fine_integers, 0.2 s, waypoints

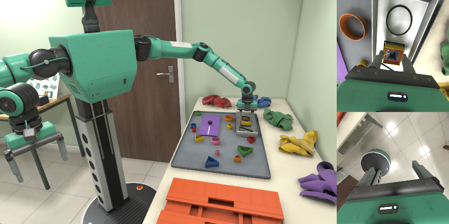R 382 -409 281, 0 0 -100, 0 -100 0, 110. L 511 676 40, 1 -1 -100, 89 46 0, 53. Base. Camera 1008 -503 640, -65 65 -39, 73 69 -7
38225,-40888,28057,-31414,-4,39,11000,51148,67618,3997,16228,26782,-69,5253,0,0,0

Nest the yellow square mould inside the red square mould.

38200,-40871,28072,-31410,-5,19,11000,51110,67599,3478,16227,26775,-55,5050,-2,-6,-3
